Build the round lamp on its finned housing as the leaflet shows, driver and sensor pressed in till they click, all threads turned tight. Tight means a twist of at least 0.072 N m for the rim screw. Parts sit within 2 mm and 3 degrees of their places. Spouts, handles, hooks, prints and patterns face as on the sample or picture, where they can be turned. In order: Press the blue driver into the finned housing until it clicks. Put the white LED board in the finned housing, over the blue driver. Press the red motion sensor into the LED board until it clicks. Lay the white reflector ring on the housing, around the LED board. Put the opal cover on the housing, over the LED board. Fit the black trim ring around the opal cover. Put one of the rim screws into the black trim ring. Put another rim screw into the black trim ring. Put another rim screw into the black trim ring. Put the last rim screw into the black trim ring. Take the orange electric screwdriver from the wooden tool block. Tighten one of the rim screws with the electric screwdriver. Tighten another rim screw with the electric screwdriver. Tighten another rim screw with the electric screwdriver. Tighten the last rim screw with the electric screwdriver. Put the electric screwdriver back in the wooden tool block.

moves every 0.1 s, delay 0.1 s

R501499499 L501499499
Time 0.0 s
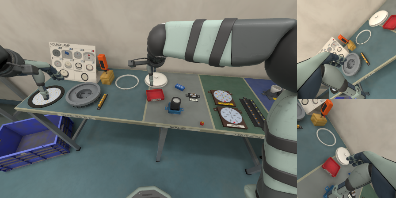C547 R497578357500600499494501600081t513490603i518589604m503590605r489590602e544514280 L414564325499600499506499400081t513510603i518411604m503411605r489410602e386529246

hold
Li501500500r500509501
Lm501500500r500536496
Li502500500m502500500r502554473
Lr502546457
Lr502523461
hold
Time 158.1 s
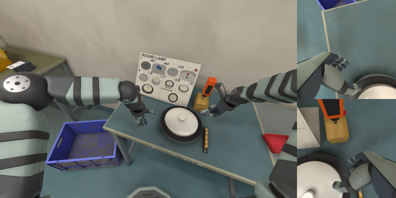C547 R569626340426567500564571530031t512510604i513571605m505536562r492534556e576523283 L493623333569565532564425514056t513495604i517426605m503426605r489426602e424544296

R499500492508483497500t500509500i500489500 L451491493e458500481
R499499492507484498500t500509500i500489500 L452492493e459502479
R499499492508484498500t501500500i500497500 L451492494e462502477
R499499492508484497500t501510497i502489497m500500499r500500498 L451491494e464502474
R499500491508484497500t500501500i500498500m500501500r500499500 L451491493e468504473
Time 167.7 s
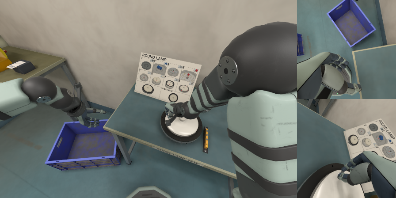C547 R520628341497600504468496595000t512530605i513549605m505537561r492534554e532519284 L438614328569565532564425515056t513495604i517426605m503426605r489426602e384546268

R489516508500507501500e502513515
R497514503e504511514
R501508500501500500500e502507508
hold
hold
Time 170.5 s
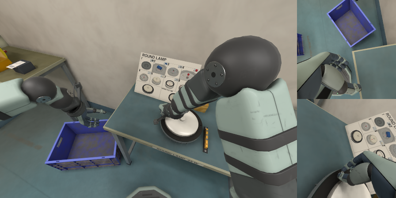C547 R515636343504600501475500597000t513530605i513549605m505537561r492534554e530524289 L438614328569565532564425515056t513495604i517426605m503426605r489426602e384546267

R501503499
hold
hold
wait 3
R501501500
R501502500500500499500
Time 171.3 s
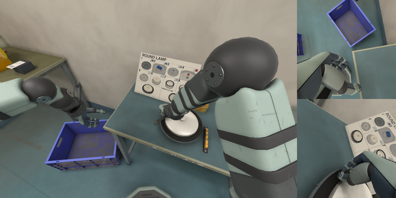C547 R515636343503600502475499597000t513530605i513549605m505537561r492534554e530525289 L438614328569565532564425515056t513495604i517426605m503426605r489426602e384546267

hold
hold
hold
hold
Rt500501500
Ri500499500
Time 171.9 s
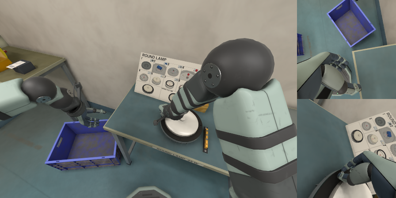C547 R515637344504600502475499597000t513530605i513549605m505537561r492534554e529525290 L438614328569565532564425515056t513495604i517426605m503426605r489426602e384546267

Rt500499500i500501500
hold
Rt500499500i500501500
Rt500498500i500502500
hold
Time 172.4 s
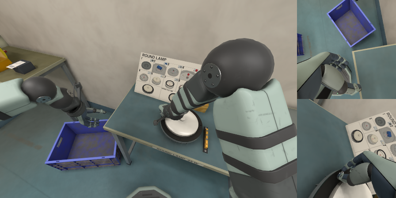C547 R515637344504600502475499597002t513529605i513550605m505537561r492534554e529525290 L438614328569565532564425515056t513495604i517426605m503426605r489426602e384546267

hold
Rm500500501r500500501
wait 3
R501498499
R501493499
R502487498
R505481496500499500500
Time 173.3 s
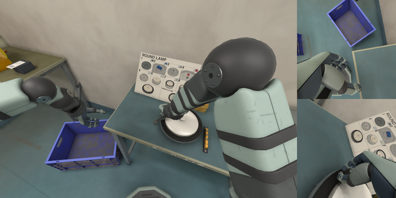C547 R515636344504600502475499597004t513527605i513552605m505537562r492534555e530524289 L438614328569565532564425515056t513495604i517426605m503426605r489426602e384546267

R510478494500496501500
R522485488500490501500
R532495483500485501500
R536500481499483501500
R537500481499482501500
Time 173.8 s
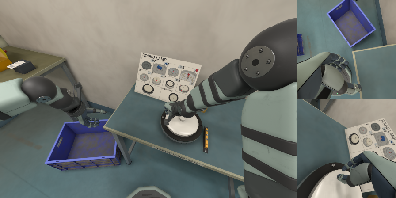C547 R524628339503600503463499593004t513527605i513552605m505537562r492534555e543518285 L438614328569565532564425515056t513495604i517426605m503426605r489426602e384546268

R536500481500482501500
R535500481500482501500
R535500480499481501500
R534499480500482501500
R534500481500482501500
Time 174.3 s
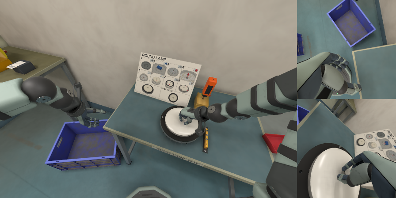C547 R542628329500600502434498575004t513527605i513552605m505537562r492534555e570519281 L438614328569565532564425515056t513495604i517426605m503426605r489426602e384546267

R535500481499482501500
R536500481499482500500
R535501481500482500500
R533506482500482501500
R530512484499484501500
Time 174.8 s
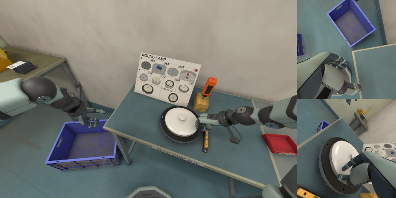C547 R561628319497600501413497549004t513527605i513552605m505537562r492534555e584522274 L438614328569565532564425515056t513495604i517426605m503426605r489426602e383546268

R523521488499490500500
R514526492
R506523495
R502516498
R500508499
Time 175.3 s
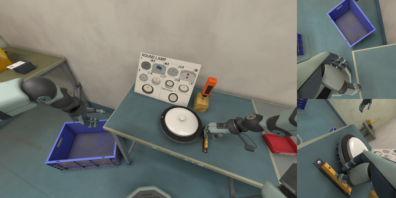C547 R572639314496600500406497535004t513527605i513552605m505537562r492534555e591531278 L438614328569565532564425515056t513495604i517426605m503426605r489426602e383546267

R499502499
hold
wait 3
R499499499
R498499499
hold
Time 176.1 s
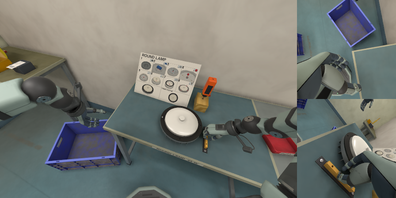C547 R572641314496600500406497535004t513527605i513552605m505537562r492534555e592532279 L438614328569565532564425515056t513495604i517426605m503426605r489426602e383546268

hold
hold
R500502499
R500504499
R501505499
R501505499
